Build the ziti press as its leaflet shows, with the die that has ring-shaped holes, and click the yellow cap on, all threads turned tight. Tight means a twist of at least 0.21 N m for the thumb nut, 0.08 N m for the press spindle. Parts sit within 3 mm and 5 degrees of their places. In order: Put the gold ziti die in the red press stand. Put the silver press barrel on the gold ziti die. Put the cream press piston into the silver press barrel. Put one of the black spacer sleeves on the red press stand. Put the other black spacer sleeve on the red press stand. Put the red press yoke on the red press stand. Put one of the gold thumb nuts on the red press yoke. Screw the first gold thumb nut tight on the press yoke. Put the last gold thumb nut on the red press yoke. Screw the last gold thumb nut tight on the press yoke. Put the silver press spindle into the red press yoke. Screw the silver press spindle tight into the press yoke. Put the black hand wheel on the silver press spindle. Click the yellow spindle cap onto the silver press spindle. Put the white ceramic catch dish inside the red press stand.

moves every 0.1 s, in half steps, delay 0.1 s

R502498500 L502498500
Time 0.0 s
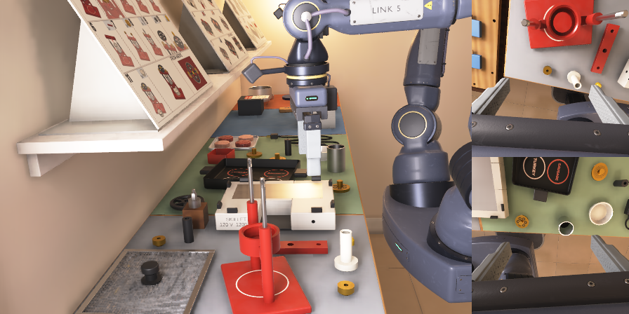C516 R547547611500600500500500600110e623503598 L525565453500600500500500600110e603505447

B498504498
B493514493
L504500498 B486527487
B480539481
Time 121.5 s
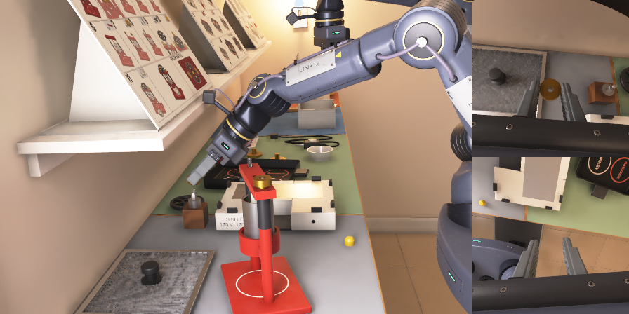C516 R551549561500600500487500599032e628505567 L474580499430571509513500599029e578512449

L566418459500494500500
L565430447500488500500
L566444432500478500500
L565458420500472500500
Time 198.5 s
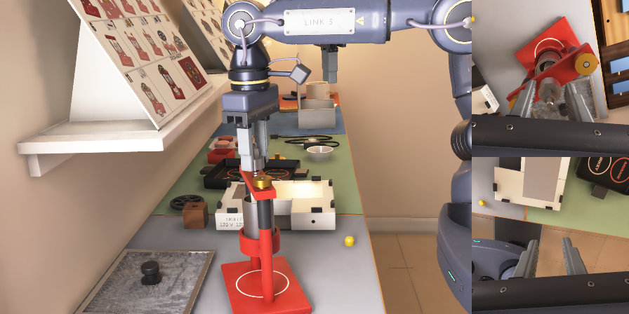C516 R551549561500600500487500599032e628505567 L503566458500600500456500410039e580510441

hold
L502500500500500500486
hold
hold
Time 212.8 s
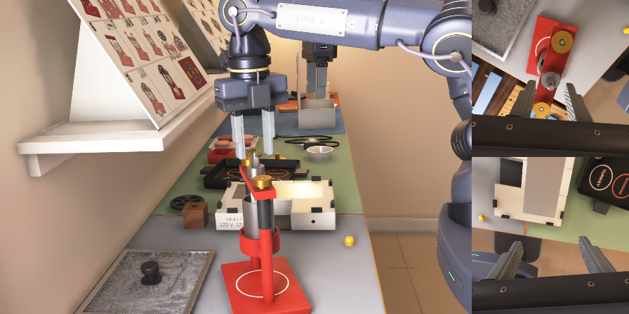C516 R538560560492600499487500599091e619506568 L503558457500600501594500535039e574514425

R408572496498500523500 L523484443500472500500
R409570500498500525500 L527490434500468500500
R408570504497500528500 L529490427500464500500
R405568507495500530500 L529492427500464500500
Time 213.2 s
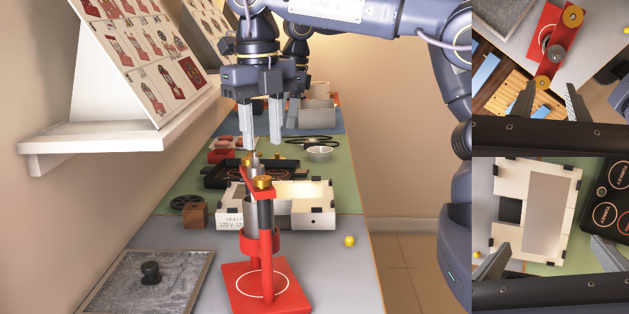C516 R518576560477597497487500599109e608509569 L508555444500600501585500553039e582511419

R403568510496500532500 L529492427498464500500
R403564510496500532500 L528490429498464500500
R404564512496500532500 L529490427500464500500
R404562513497500530500 L529492427500464500500
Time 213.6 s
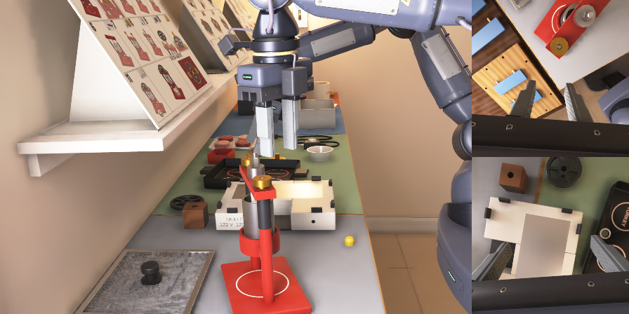C516 R497591562457590494487501599109e596516571 L513553429500600500567500574039e591509414

R404564513498500523500 L529492427500464500500
R404564513498500517500 L529490427500464500500
R406562513500500508500 L530490429500466498500
R410562512501500498500 L530490429500466498500
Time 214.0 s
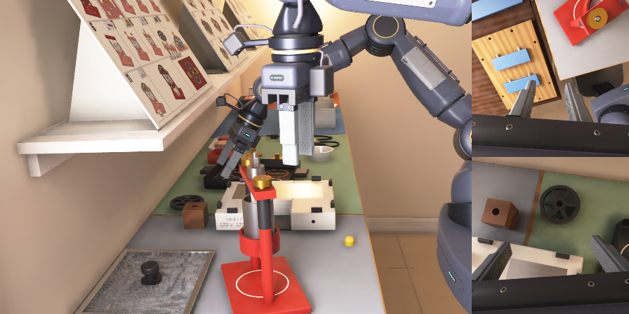C516 R477605564445583492487501599109e580529573 L519552413500600500545500589039e597507411

R422554511502502491500 L528492429500464500500
R440540507502502491500 L528492429500464500500
R466522504502500493500 L526490438498470500500
L520492456498478500500
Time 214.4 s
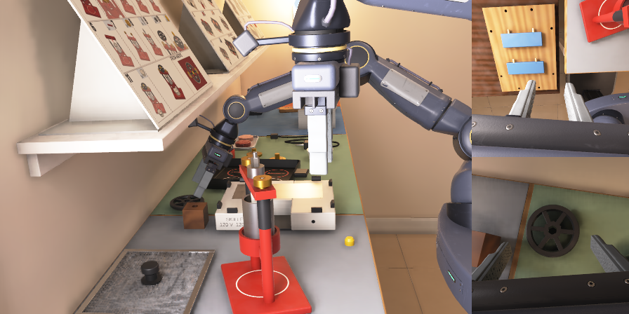C516 R462615566450586493488500599109e567544569 L525550398500600500521500598039e601507410

R499498502 L514494474500486500500
hold
L502500500
hold
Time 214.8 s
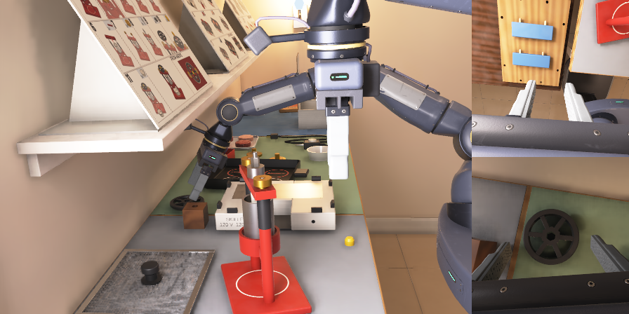C516 R461616566451587494487500599109e566544569 L527549394500600500513500599039e602507409

hold
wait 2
R505498503
hold
hold
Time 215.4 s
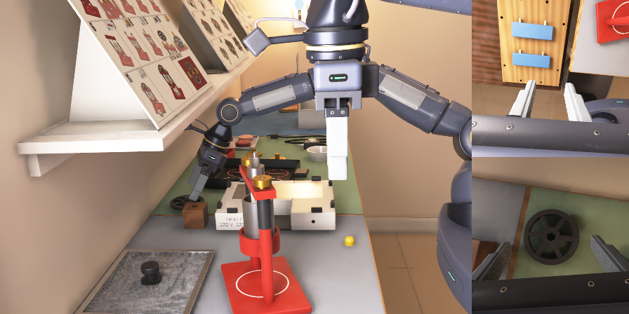C516 R461616567451587494487500599109e566544569 L526549394500600500513500599039e602507409

hold
R494516500
R485534498
R483540498
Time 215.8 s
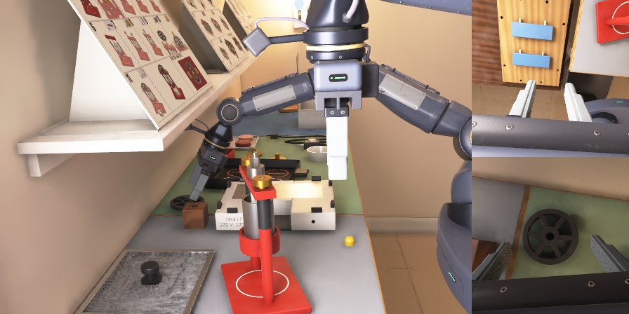C516 R460618567451587494487500599109e564547569 L527549394500600500513500599039e602507409

R485530498
R492516500
hold
hold
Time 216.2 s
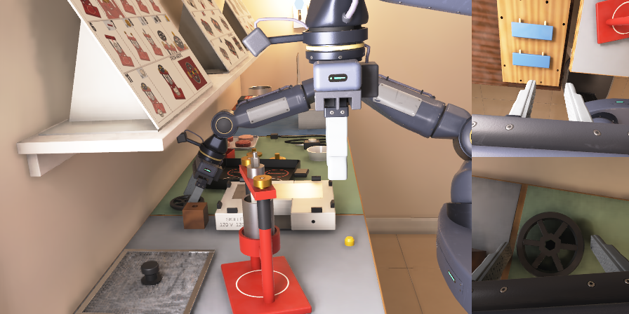C516 R457624566451587494487500599109e562551568 L526549394500600500513500599039e602507409

hold
R502498500498500500477
hold
hold
hold
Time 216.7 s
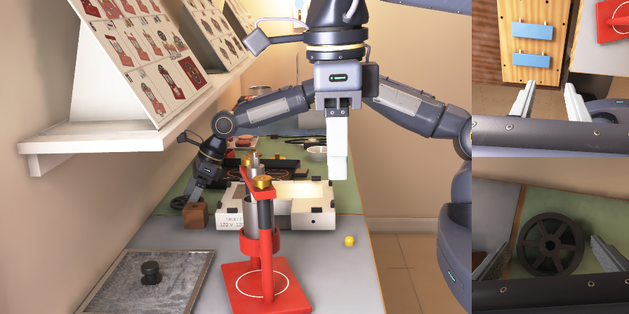C516 R457624566450587493487501599104e562552568 L526549394500600500513500599039e602507409

hold
hold
R506484499500500502500
R510460498501500504500
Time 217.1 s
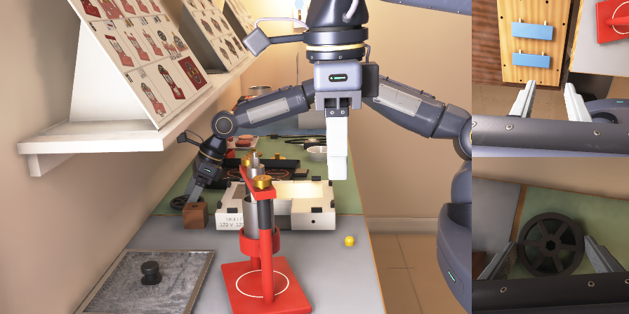C516 R457624566450587493487501599091e563551568 L526549394500600500513500599039e602507409

R524434490499500511500
R544420479497500521500
R561412472497500528500
R568410469495498530500
